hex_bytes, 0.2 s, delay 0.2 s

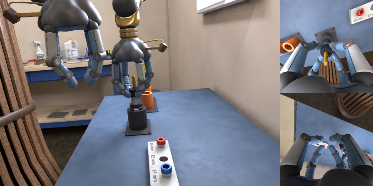R -148 88 466, 0 100 0, 42 0 91, 32, tips 0 -26 179, 26 0 179, 0 26 179, -26 0 178. L -35 192 679, 0 100 0, 43 0 -90, 34, tips 0 28 178, 28 -6 178, -8 -25 178, -26 7 178. Camera 330, -2 28 96, 100 9 0

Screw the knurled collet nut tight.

7FE804801800800800D4F80080080080080080080080080080080080080280076A8017FF7EBCBF8008238028128008007F97DF8067EB802802
